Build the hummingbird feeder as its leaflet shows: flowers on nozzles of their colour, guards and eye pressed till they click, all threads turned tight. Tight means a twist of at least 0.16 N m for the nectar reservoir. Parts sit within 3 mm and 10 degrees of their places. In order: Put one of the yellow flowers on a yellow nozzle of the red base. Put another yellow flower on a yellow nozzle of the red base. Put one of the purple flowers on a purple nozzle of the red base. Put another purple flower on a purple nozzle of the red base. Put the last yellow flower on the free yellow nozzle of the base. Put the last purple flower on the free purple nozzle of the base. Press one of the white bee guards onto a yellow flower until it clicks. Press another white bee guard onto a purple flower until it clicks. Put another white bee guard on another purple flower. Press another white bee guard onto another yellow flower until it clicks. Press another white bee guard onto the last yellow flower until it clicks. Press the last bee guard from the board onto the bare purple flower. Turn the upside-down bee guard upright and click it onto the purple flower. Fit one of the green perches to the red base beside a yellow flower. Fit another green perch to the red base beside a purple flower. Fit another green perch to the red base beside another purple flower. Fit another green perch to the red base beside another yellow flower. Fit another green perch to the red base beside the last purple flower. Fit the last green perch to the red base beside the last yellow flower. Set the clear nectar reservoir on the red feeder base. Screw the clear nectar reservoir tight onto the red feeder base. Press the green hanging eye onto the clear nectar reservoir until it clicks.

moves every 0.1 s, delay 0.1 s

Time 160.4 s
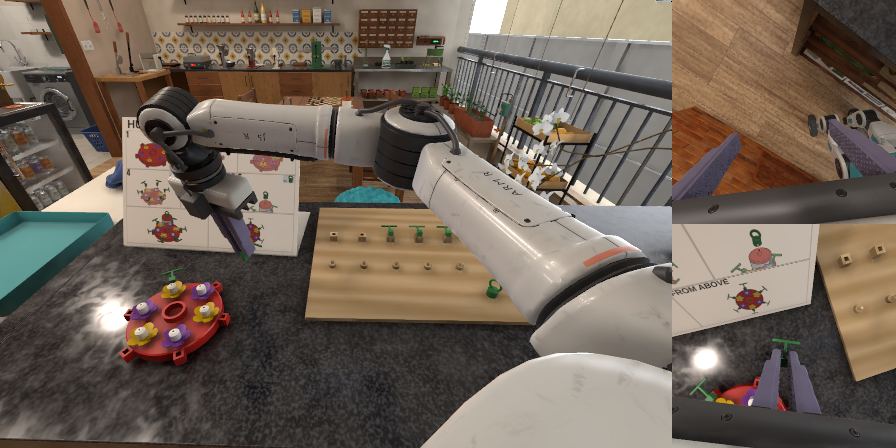C534 R454590356512597521589499453011e521531335 L379544215500600500576500566128e412492149 E460534

R479513489501504501500
R491515495
R497513499
R499508500
hold
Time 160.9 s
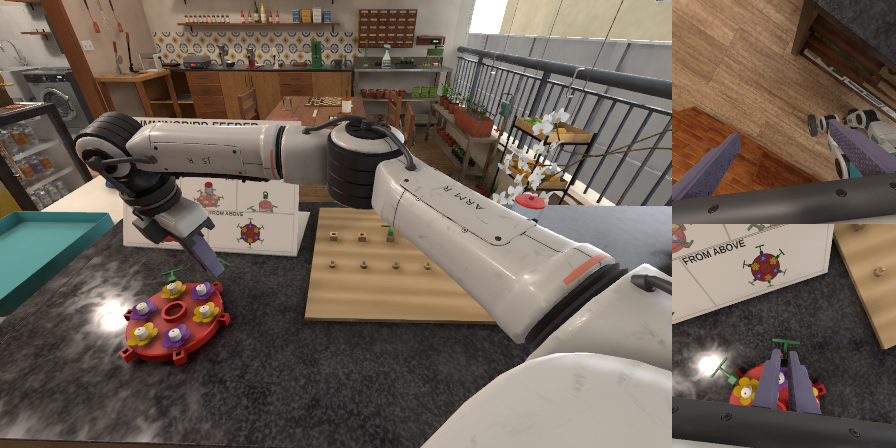C534 R443596350513597522585500447011e509534329 L379544215500600500576500566128e412492149 E460534

hold
hold
R500505501499500500500
R500509501
R500509501
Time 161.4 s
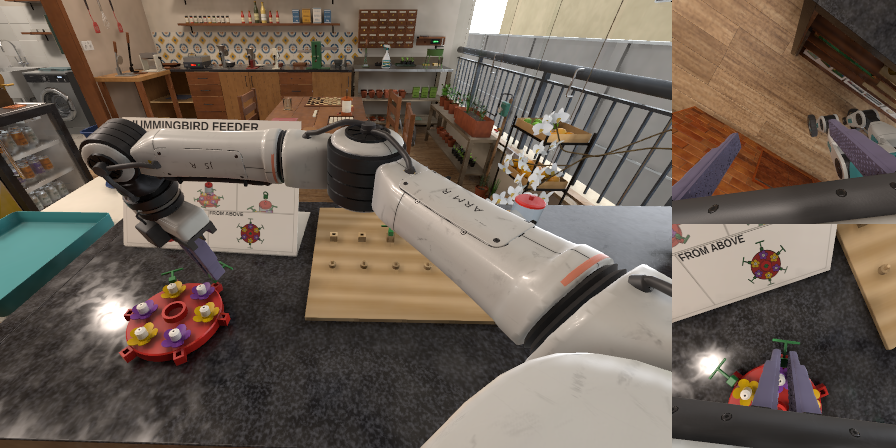C534 R443598350513597521585500447011e509535329 L379544215500600500576500566128e412492149 E460534

R500506500
R500506500
R500507500
R500508500
R500507500
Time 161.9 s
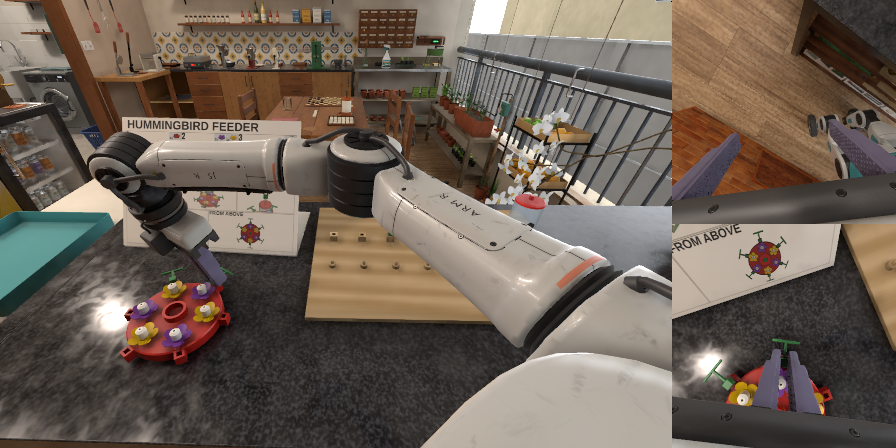C534 R443602350513597521585500447011e509537329 L379544215500600500576500566128e412492149 E460534

hold
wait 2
R500503500500500500510
R500503500500500500506
hold
hold
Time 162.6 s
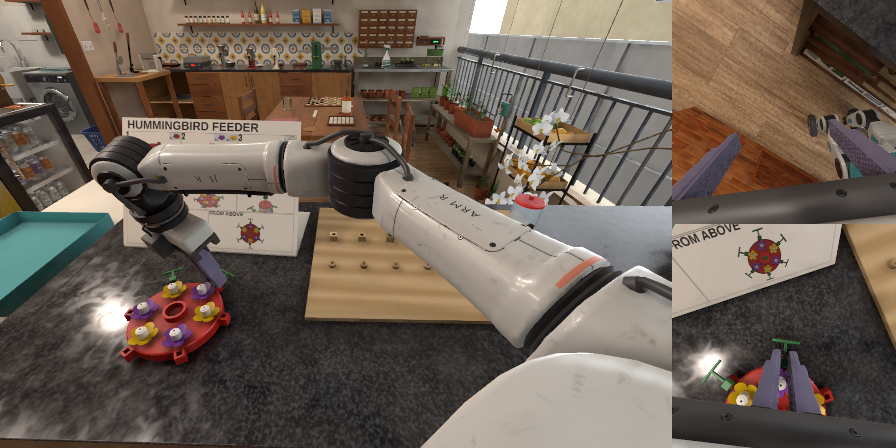C534 R443603351513597521585501447012e509537330 L379544215500600500576500566128e412492149 E460534

R500502501
hold
R500496500
R500491500
R501482500
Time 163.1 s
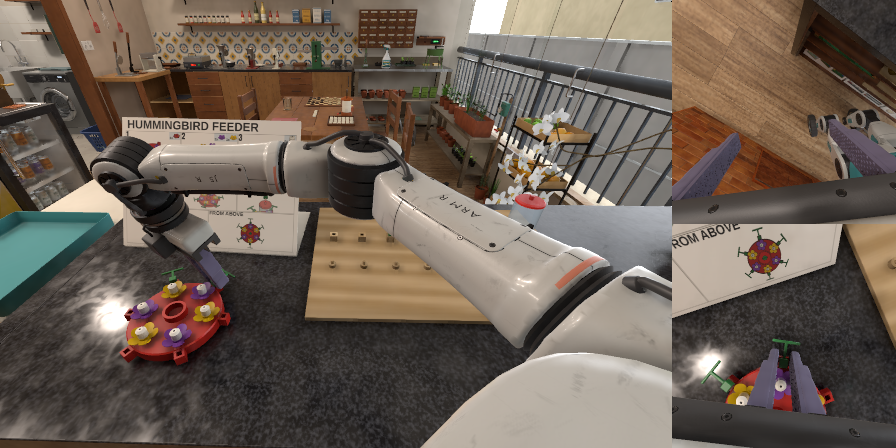C534 R443603351513597521585500447017e509537329 L379544215500600500576500566128e412492149 E460534

R504474501
R514476506500498500511
R530487513499495500500
R545496521499492500500
R554500525499491500500
